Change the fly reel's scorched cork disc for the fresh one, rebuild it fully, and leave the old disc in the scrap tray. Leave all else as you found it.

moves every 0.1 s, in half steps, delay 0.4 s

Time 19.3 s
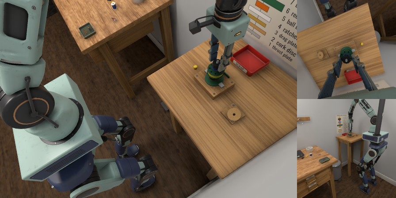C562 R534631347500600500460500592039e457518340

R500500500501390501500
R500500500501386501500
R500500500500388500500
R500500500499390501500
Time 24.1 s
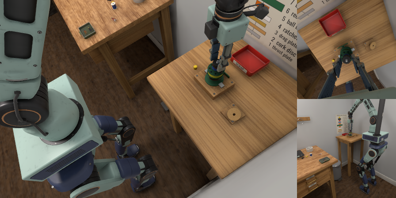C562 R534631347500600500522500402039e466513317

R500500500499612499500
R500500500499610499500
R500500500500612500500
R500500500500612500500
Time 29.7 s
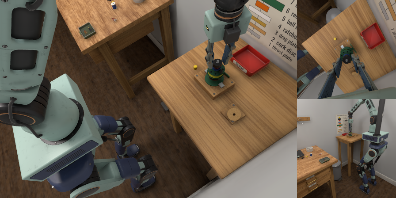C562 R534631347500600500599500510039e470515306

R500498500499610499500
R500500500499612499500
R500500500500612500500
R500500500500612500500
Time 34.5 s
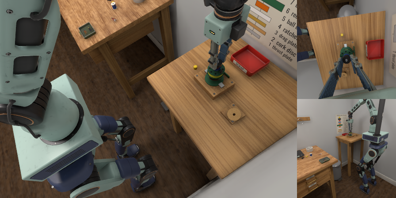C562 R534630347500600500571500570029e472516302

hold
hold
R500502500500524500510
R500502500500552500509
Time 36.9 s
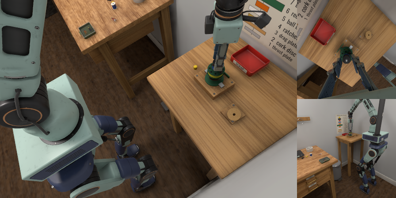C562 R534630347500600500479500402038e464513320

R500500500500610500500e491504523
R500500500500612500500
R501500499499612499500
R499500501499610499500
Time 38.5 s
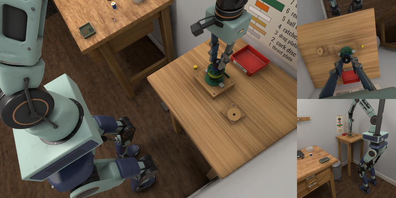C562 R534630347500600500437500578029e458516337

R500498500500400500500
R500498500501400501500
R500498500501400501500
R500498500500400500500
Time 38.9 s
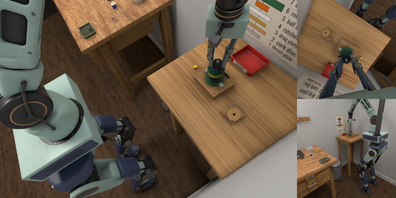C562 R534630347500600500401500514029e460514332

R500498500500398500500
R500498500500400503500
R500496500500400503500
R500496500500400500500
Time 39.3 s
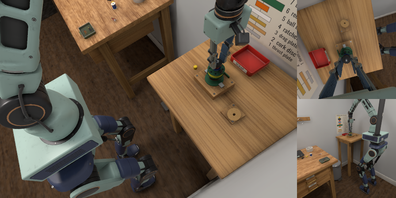C562 R534630347500600500418500443029e462513326

R500496500500400500500
R500494500500404500500e511500469
R500492500500418500500
R500494500500438500500
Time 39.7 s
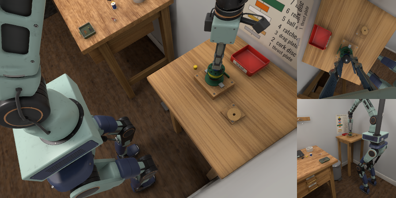C562 R534630347500600500479500402029e464513320

R499498501499466501500
R500500500
hold
hold
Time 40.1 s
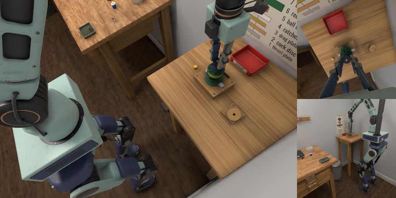C562 R534629346500600500547500411029e466512314

hold
hold
R500488500
R499474501
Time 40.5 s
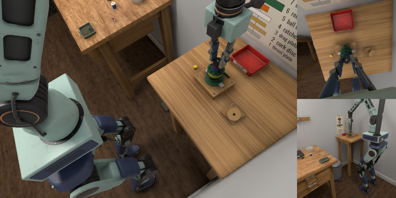C562 R534629347500600499559500419029e466513314

R493460501
R486456506500504500500
R472470511500518500500
R458490517500530500500
R449504520500536500500
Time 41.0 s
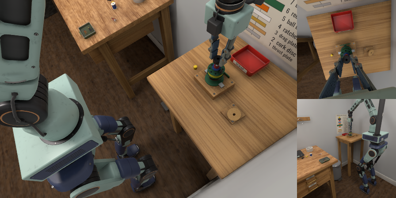C562 R534625347500600499559499419029e465512313

R445510521501538501500
R448516521501538501500
R453522518499538501500
R460528517499536501500
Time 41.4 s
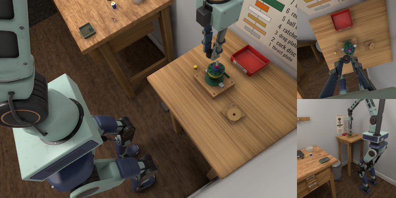C562 R526620349500600500546499411029e459507314

R467532513500536500500
R475536508500536500500
R480538508501536499500
R484544507500538500500
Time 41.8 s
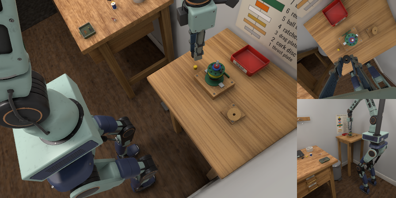C562 R516624354500600500519500402029e453505316

R487546504500538500500
R494554503500538500500
R496560501500536500500
R499564501500536500500
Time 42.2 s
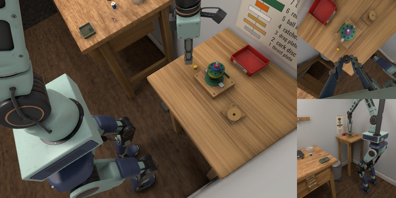C562 R510632356500600500491500400029e453505320

R500564500501536499500
R501562499500536497500
R500558500499534499500
R500546500500522500500
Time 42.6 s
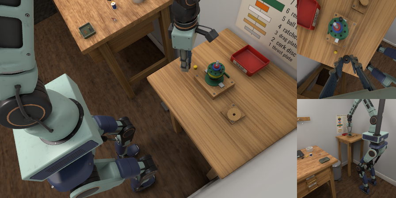C562 R509644356499600500463499407029e456509326

R500528500500510500500
R499512499
hold
R500502500
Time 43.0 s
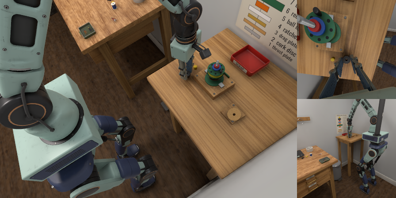C562 R509658356500600499441499419029e462516332

hold
R500500500500500500500
hold
hold
hold
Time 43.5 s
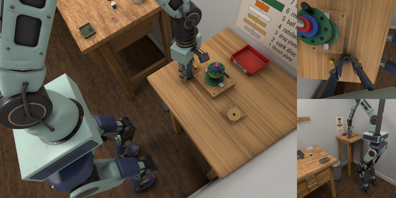C562 R509660356500600500439500421029e463518334

R500500500500500500510
hold
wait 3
R500492500
R500480500
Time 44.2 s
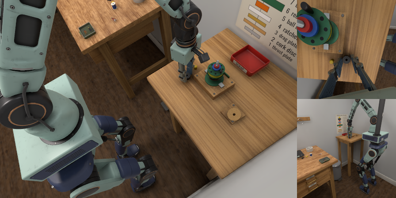C562 R509660356500600500439500421038e463518334

R499456499
R499434499
R500414500
R503402500500498500485
R513402496
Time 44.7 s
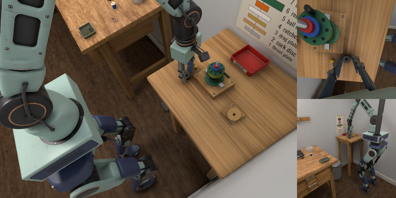C562 R509658356500600500439500421039e462517333

R527406490
R551420480
R571440472
R584466468
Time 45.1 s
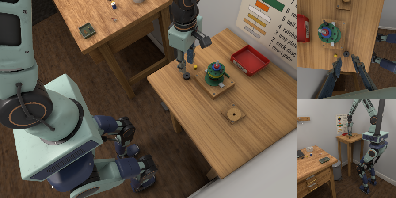C562 R509640356500600500439500420036e453508327

R584490468
R565516475
R540538483
R517552492
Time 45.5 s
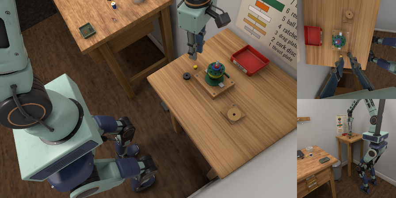C562 R519622352500600500440500420024e451505322

R504554499
R500544500
R500528500
R500512500
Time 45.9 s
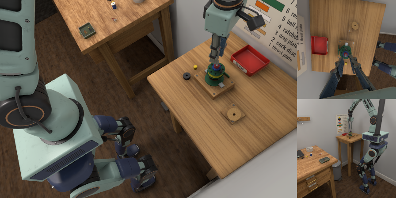C562 R533625347499600500440500420024e461511323

R499504501
R499502501500500500490
hold
R500502500
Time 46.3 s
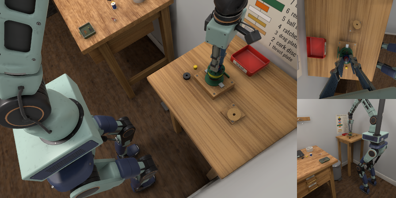C562 R534634346500600500440500420024e464515324

hold
hold
hold
R500490500
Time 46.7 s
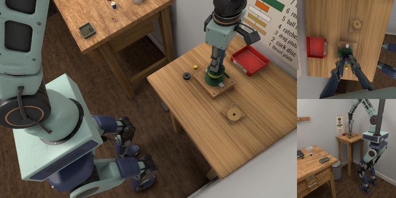C562 R534635347500600500440500420018e464515325

R500474500
R500452500
R499440499
R486448491
R472464483
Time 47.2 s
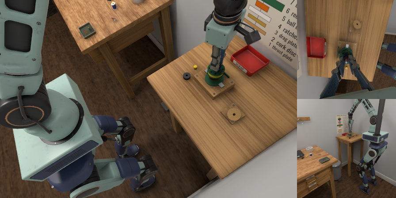C562 R534633347500600500440500420017e464514324

R449488469
R429508457
R424536454
R432558460
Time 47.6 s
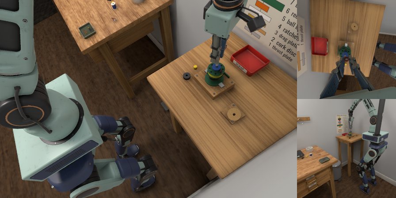C562 R532622345500600500440500420017e459510322

R453582473
R473596484
R487602493
R496602496
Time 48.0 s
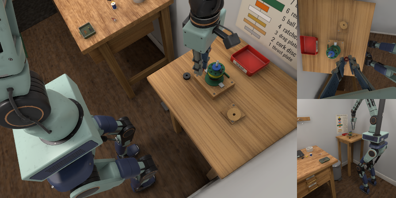C562 R517626336501600500440501420017e450503317

R501586499
R500566500
R500542500
R500526500
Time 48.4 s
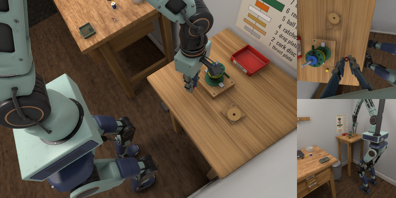C562 R512647333500600500440499420017e457507319

R500512500
hold
hold
R500500500500500500510
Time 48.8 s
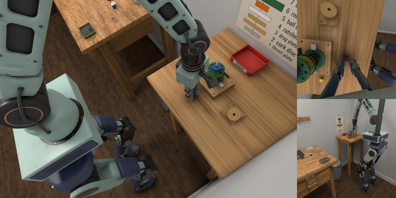C562 R512660333500600500440500420017e466515323

R500500500500500500509
hold
hold
R500496500
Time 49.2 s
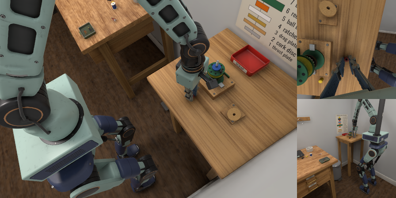C562 R512661333500600500440500420017e467516323

R500486500
R500466500
R500442500
R500422500
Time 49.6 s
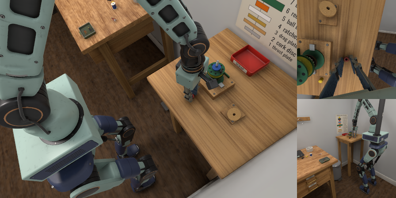C562 R512661333500600500440500420026e467516323

R499410501
R504402504
R514402509
R534412520499502501513
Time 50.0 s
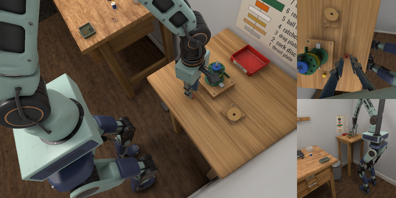C562 R512651333501600500440500420026e462512321

R555428533
R571452540
R578476544e548530517
R569502541
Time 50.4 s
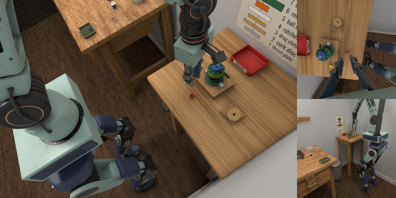C562 R514630334501600500439500420026e450503317

R551526531
R528546517
R511558506
R503556500
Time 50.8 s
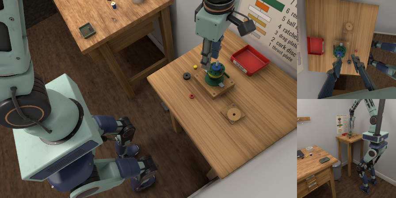C562 R528621343500600499439499421039e455506320

R500542500
R499522501
hold
hold
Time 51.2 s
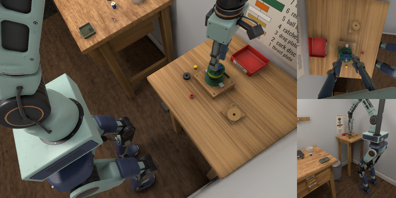C562 R534631346499600499439499421039e463513324

hold
R501500499500498500482
hold
hold
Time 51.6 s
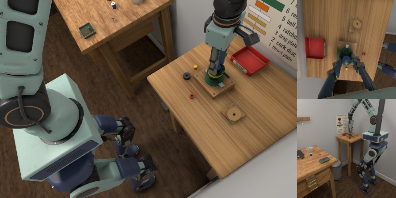C562 R534636347500600500439500421039e465515325

hold
hold
R500500500500500500491
hold
hold
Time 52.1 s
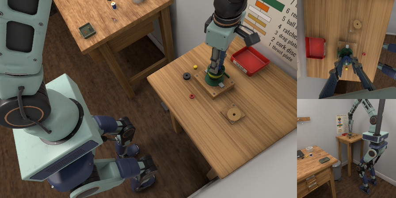C562 R534636346500600500440500420028e465515324

R500488500
R500472500
R500450500
R499438499
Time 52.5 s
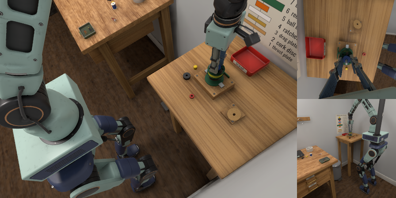C562 R534636346500600500440500420028e465515324

R489444489
R477460474
R462482450
R448502431
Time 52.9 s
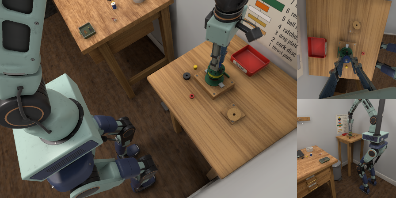C562 R534630346500600500440500420028e463513323

R442530425
R444552432
R458578449
R473594467
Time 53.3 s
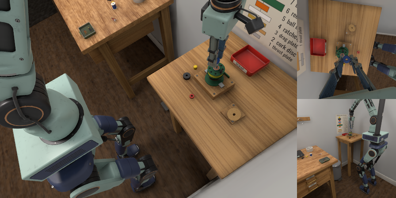C562 R529621341500600500440500420028e456507319

R486606483
R496604493
R500592497
R500572500501500499500
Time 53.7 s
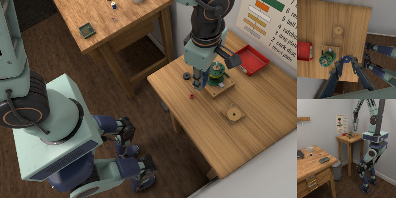C562 R518631326500600500440500420028e453504314

R499548501
R500528500
R500512500
hold
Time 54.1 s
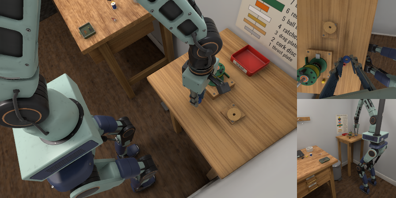C562 R516654324499600499440499420028e465512317

R500502500
hold
R500502500500500500510
hold
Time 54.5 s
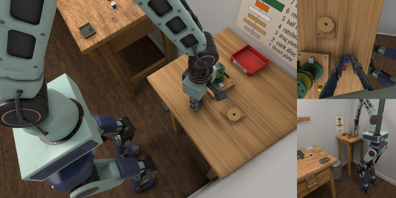C562 R516661324500600500439500420028e470516317

hold
hold
R500500500
R500490500
R500474500
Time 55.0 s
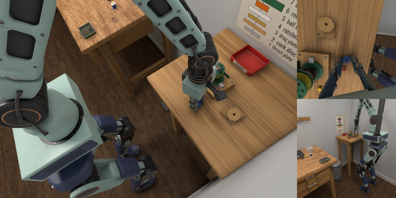C562 R516661324500600500439501420036e470516317

R500446500
R500422500
R501404501
R504396507499500501494
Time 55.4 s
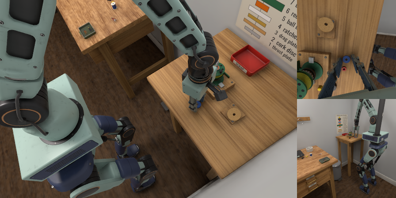C562 R516660324500600500439500420038e469516317

R517396520
R528408537
R545430557
R556452571
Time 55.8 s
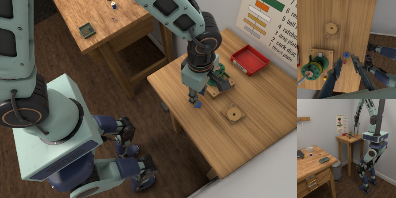C562 R516645324501600500440501420038e459508315

R561478575
R553500568
R537530545
R520554526
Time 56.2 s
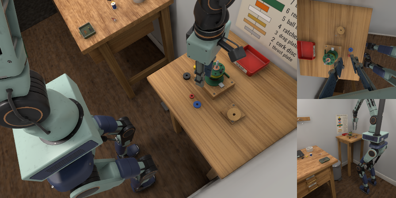C562 R522625331501600500440500420032e452503315

R507566510
R503562503
R500544500
R500528500
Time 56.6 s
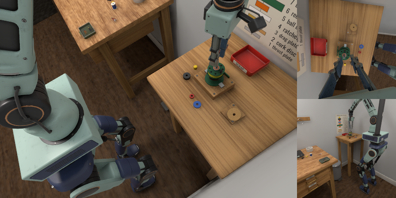C562 R533624345499600499439499420032e460510323

R500512500
hold
hold
R499506499500502500490
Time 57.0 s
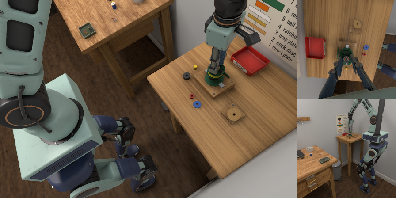C562 R534636346500600499440499420032e465516325

R499506499500502500490
R499506499500500500490
R500506497500500500492
hold
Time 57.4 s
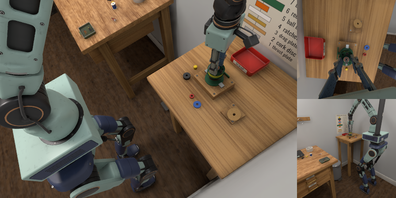C562 R534637347500600500439500420032e466516325

hold
R500506500500500500490
hold
hold
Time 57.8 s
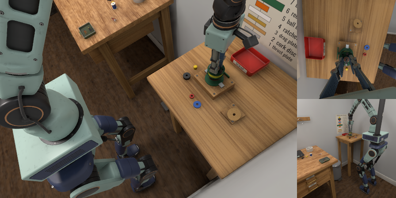C562 R534637346500600500439500421021e465516325

hold
R501494499
R501480499
R500458500
R500440500
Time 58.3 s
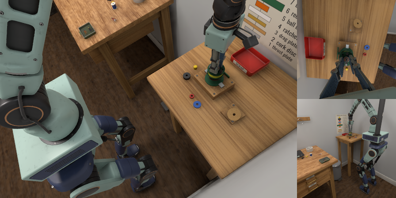C562 R534637346500600500439501421021e465516325

R497434500
R489442497
R469462491
R441482486
